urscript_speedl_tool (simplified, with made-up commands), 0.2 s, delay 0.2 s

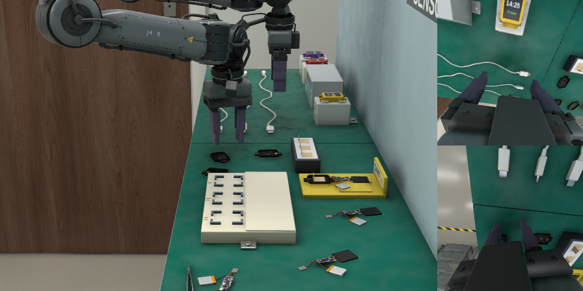R 13 492 1374, 0 100 0, 97 0 26, 43. L 135 412 1535, 0 100 0, -3 0 -100, 94. Base. Camera 521, 0 35 94, 100 1 0

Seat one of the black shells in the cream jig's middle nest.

right: speedl(in_tool([-0.044, -0.028, -0.027, 0.00, 0.00, -0.05]), a=5)
right: rq_move(139)
left: speedl(in_tool([0.000, 0.000, 0.000, 0.00, 0.00, 0.00]), a=5)
left: rq_move(0)
set_base([0.000, 0.000, 0.00])
